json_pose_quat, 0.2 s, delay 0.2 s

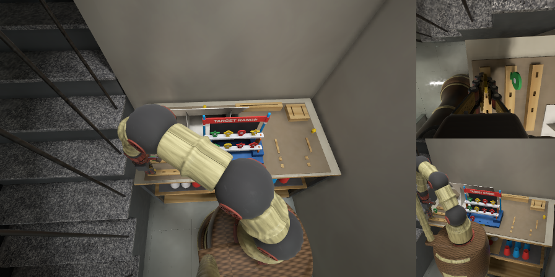R 414 449 63, 0 0 -100, 100 -10 0, 5. Base. Camera 42 190 1035, 48 -7 -88, -14 -99 1
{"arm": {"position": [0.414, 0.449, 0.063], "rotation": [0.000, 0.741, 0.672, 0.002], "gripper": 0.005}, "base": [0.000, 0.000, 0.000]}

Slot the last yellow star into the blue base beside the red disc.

{"arm": {"position": [0.414, 0.443, 0.096], "gripper": 0.000}}
